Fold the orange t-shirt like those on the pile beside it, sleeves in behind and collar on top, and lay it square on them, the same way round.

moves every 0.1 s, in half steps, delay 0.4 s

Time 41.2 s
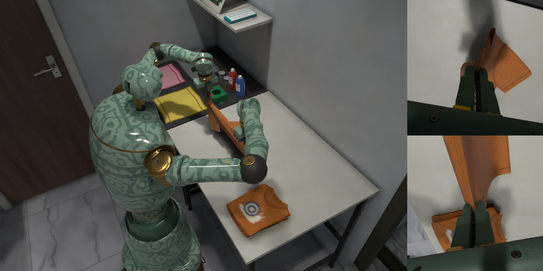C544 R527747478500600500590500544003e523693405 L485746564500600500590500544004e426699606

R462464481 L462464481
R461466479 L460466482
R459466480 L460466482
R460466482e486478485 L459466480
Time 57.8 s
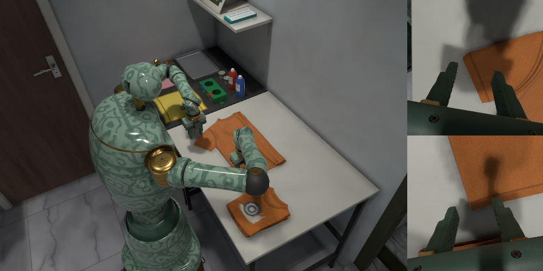C544 R523784477500600500590500544045e525710406 L468783537500600500590500544046e436722601

R507534496500500500496 L506534495
R504532496 L504532496
R505528497 L504526498
R502522499 L502520499
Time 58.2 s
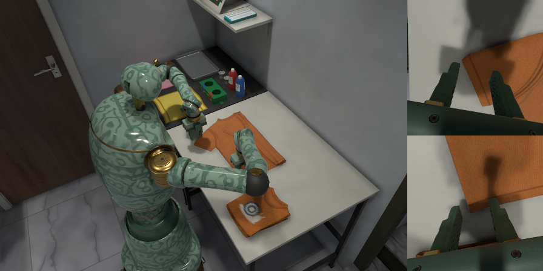C544 R523787477500600500590500544036e525712406 L469787537500600500590500544041e436724601

R500516500 L500518500500500500497
R500512500 L497514499
R499512498 L497510499
hold
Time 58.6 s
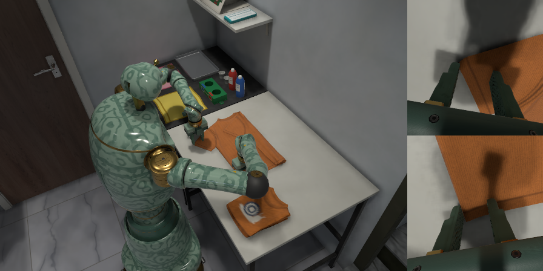C544 R525794476500600500590500544032e525715407 L470793536500600500590500544041e437728600

L500502500
hold
hold
hold
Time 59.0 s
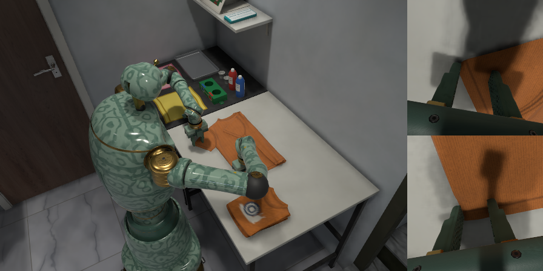C544 R525797476500600500590500544032e525717407 L470796536500600500590500544038e437730599

hold
L500502500
R500502500500500500494 L500504500500500500493
L503504501
R503502501501500502495 L505504502500500500490e504494498
R505502502 L506504504500500500495
R505502502500500500495 L506504504500500500490
R506502504 L506504504
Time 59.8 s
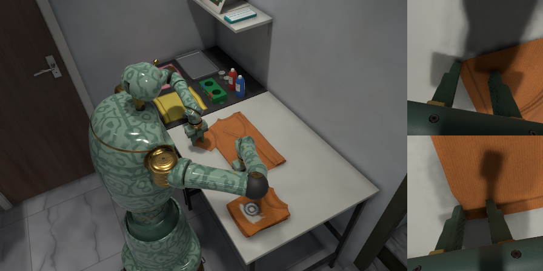C544 R525797476501600500590499544027e525717407 L470796536500600500590500544038e437730599

R506502504500500500495 L506504504501500502495
R506502504 L507504505
R505502502498500501496 L507504505500500500494
R506502504 L509504504
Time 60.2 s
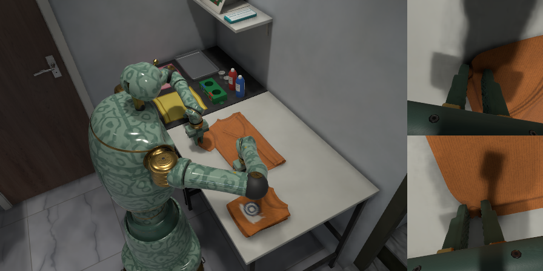C544 R525797477500600500590500544017e525717407 L471796536500600500590500544018e437729599

R506504504500500500495 L509504504500500500495
R505502502
R504502500 L504504504
R504504500 L504504503
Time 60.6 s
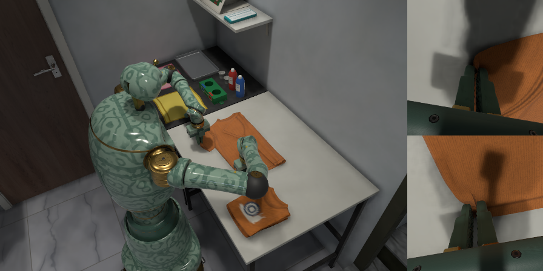C544 R527797477500600500590500544007e526717408 L472796537500600500590500544004e437729599

hold
hold
hold
hold
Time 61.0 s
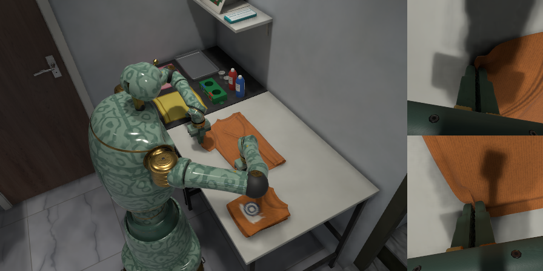C544 R527797478500600500590500545003e526717409 L473796538500600500590500544002e437729599

hold
R503496501 L504490503
R504490500 L507476505
R504488500 L510470506
R502488499 L510468506
R503490501 L513466507
R504490503 L515466508
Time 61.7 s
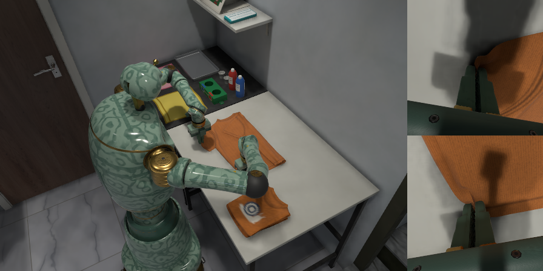C544 R528796478500600500590500544003e526717409 L474795538500600500590500544002e437728599

R504488503 L518466509
R504488503 L521464510
R505488502 L523464511
R508488503 L526464512
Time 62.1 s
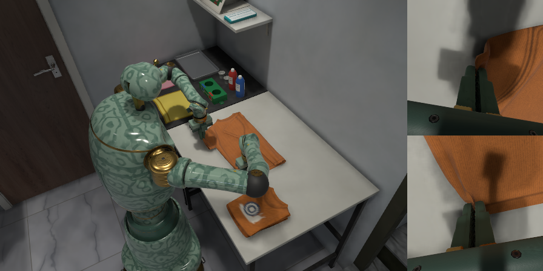C544 R529794478500600500590500544003e526716408 L476789539500600500590500544002e438724600

R508490503 L529466513
R506490504 L529468514
R508490503 L533470517
R509490504 L535472516
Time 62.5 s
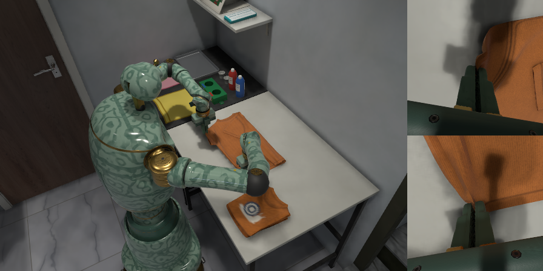C544 R530792479500600500590500544003e526714409 L481781541500600500590500544002e439720600

R509492504 L538476517
R509492504 L538480519
R512494505 L539486521
R512494505 L539490521
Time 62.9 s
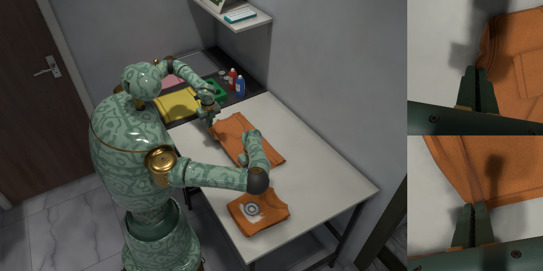C544 R532790479500600500590500544003e526713409 L487774545500600500590500544002e440715599

R509496504 L541496520
R509498504 L541502520
R509500504 L538508519
R509500504 L538512519
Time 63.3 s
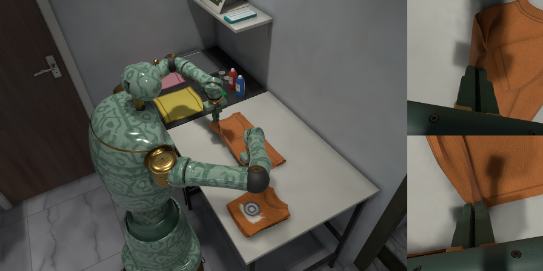C544 R534788480500600500590500544003e526712411 L496770549500600500590501544002e442712598

R509502504 L538516517
R509504504 L535518516
R509504504 L533522517
R509504504 L532526515
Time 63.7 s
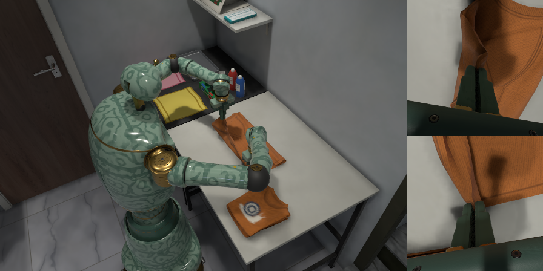C544 R536788482500600500590500544003e527712412 L505770553500600500590501544002e446712595

R508504503 L529528514
R506506504 L526530512
R505506502 L523530511
R505506502 L521530510
